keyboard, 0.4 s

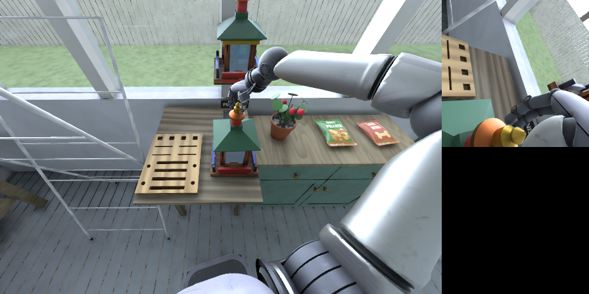R 55 348 453, 1 100 -1, -60 1 80, 29, tips 12 18 104, 20 60 105, 6 60 105, -8 34 55. Base. Head -15 51. Camera 1439, 0 78 63, 100 0 0

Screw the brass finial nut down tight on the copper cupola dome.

> r1 s1 q43 x7 thumb 1 5 0 index 0 -4 0 middle 0 -4 0
